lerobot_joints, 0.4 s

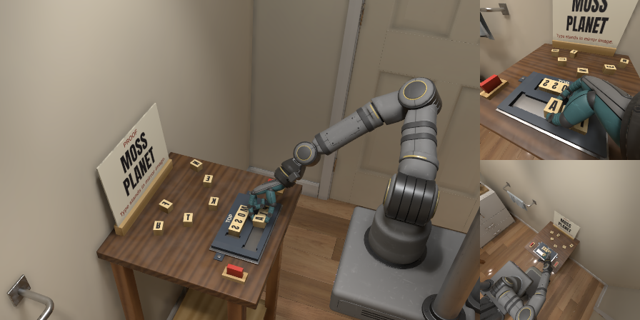R joints 92 63 65 129 -26 16 -4, 412 -14 36, -11 66 -75, 99 0 -14, 17, tips 13 18 104, 13 57 105, 5 38 52. Torso joints 579. Base. Camera 158 845 1021, 26 -71 -66, -94 -35 1
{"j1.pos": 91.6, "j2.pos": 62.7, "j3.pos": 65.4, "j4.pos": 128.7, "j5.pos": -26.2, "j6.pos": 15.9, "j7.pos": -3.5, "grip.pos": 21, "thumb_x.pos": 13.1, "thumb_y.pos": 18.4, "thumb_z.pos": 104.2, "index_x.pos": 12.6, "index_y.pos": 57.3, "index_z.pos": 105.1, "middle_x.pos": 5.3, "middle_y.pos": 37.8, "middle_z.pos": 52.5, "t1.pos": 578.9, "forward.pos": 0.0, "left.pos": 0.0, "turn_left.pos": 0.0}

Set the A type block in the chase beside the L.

{"j1.pos": 96.8, "j2.pos": 69.0, "j3.pos": 64.4, "j4.pos": 131.5, "j5.pos": -30.6, "j6.pos": 10.7, "j7.pos": -10.4, "grip.pos": 2, "thumb_x.pos": 13.7, "thumb_y.pos": 34.9, "thumb_z.pos": 99.6, "index_x.pos": 14.9, "index_y.pos": 42.1, "index_z.pos": 100.4, "middle_x.pos": 5.3, "middle_y.pos": 37.3, "middle_z.pos": 53.1, "t1.pos": 578.9, "forward.pos": 0.0, "left.pos": 0.1, "turn_left.pos": 0.0}
